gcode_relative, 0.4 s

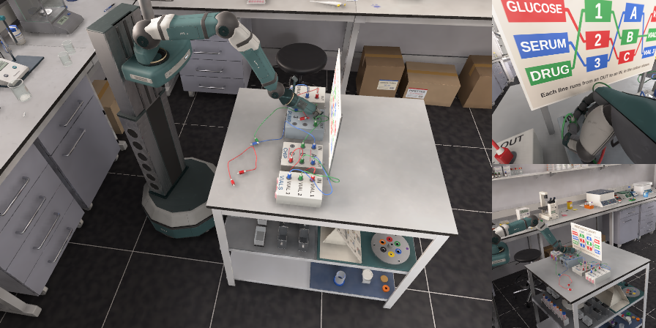R 754 225 81, 35 63 -69, 88 -48 0, 1, tips 18 35 105, 19 58 108, 6 45 63. Base. Camera 1007 -1030 1173, -30 58 -76, 91 41 -5

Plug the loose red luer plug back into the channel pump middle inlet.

G91 G1 X0.5 Y0.0 Z0.1 A0.0 B0.0 C0.0 S3.5
M100 (thumb) -1.6 -15.5 6.7
M100 (index) -2.6 17.9 10.8
